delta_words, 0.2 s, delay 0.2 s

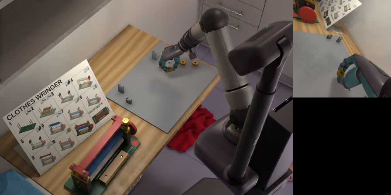R 111 1450 1337, 0 100 0, -100 0 -3, 17, tips 14 31 124, 24 62 125, 6 63 125, -10 41 57, -21 41 52. Base. Camera 1534, 0 78 63, 100 0 0

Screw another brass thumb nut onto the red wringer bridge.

R left 67 up 40 near 95 tipnear 1 ccw 7 close 15t503519494i498490496m500492497r499501499l500501499 B500500500
